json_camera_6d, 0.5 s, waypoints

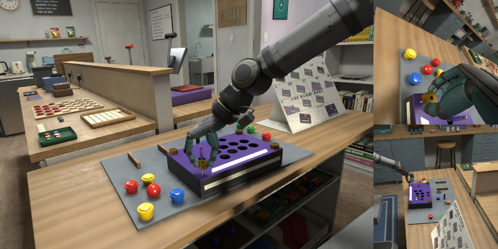R 36 86 550, 6 95 32, -97 -2 24, 18, tips 12 22 104, 20 53 105, 5 53 105. Base. Camera 358, -6 -95 -31
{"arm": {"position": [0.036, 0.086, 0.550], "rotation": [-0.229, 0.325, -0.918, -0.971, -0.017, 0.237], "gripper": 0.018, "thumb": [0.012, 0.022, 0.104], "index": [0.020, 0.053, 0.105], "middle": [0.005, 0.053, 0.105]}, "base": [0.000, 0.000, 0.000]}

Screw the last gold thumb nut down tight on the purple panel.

{"arm": {"position": [0.034, 0.087, 0.552], "rotation": [-0.229, 0.326, -0.917, -0.971, -0.007, 0.240], "gripper": 0.004, "thumb": [0.013, 0.031, 0.102], "index": [0.019, 0.048, 0.103], "middle": [0.005, 0.048, 0.103]}, "base": [0.000, 0.000, 0.000]}
